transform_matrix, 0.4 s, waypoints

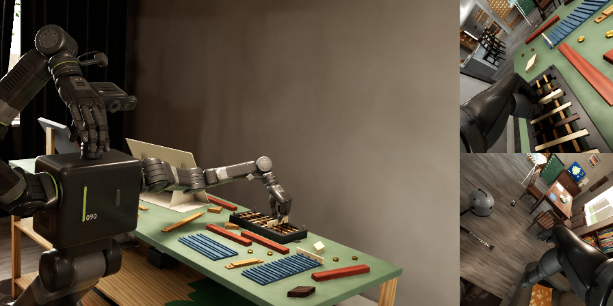R 420 -272 1363, 0 0 -100, 100 0 0, 96, tips 15 -12 123, 21 106 124, 4 106 125, -13 107 122, -28 104 102. L 175 771 925, 3 5 -100, -100 5 -3, 0, tips 15 -36 125, 16 -55 126, 6 -44 70, -10 -41 62, -22 -39 57. Base. Camera 1371 -877 1572, -66 73 -19, 73 68 7
right matrix: 0.000 1.000 -0.001 0.420 1.000 0.000 0.000 -0.272 0.000 -0.001 -1.000 1.363; gripper: 0.096; thumb: 0.015 -0.012 0.123; index: 0.021 0.106 0.124; middle: 0.004 0.106 0.125; ring: -0.013 0.107 0.122; little: -0.028 0.104 0.102
left matrix: -0.044 -0.999 0.028 0.175 -0.998 0.045 0.046 0.771 -0.047 -0.026 -0.999 0.925; gripper: 0.000; thumb: 0.015 -0.036 0.125; index: 0.016 -0.055 0.126; middle: 0.006 -0.044 0.070; ring: -0.010 -0.041 0.062; little: -0.022 -0.039 0.057
base: 0.000 0.000 0.000

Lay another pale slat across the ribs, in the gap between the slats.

right matrix: 0.000 1.000 -0.002 0.420 1.000 0.000 0.000 -0.272 0.000 -0.002 -1.000 1.362
left matrix: -0.044 -0.999 0.024 0.175 -0.999 0.045 0.027 0.770 -0.028 -0.023 -0.999 0.920; thumb: 0.016 -0.039 0.124; index: 0.016 -0.051 0.125; middle: 0.006 -0.044 0.071; little: -0.021 -0.039 0.057
